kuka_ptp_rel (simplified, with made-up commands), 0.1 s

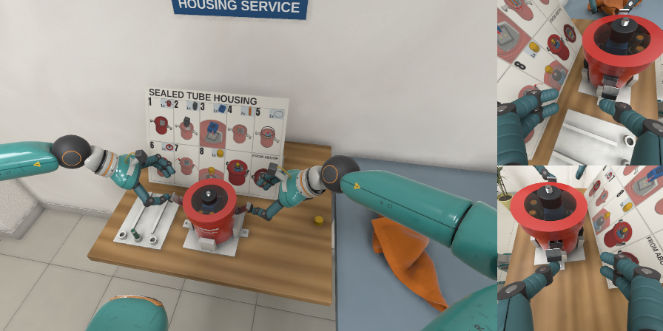R joints 87 80 -86 108 -55 35 -147, 492 -163 129, 23 66 -72, 97 -18 15, 59, tips 0 -38 145, 12 38 147, -12 38 146. L joints 85 68 -79 106 -75 36 -124, 508 82 126, 24 -65 -72, -97 -20 -15, 56, tips 0 35 135, 12 -38 139, -12 -38 139. Torso joints 474. Base. Camera 77 -198 702, 67 10 -74, 12 -99 -3

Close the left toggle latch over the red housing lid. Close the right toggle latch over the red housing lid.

R: PTP_REL {A1 1.08, A2 0.06, A3 0.01, A4 0.66, A5 -0.66, A6 0.22, A7 1.65}
R: GRIP(60.7)
L: PTP_REL {A1 0.98, A2 0.16, A3 0.04, A4 0.82, A5 -0.78, A6 0.20, A7 1.84}
L: GRIP(62.1)
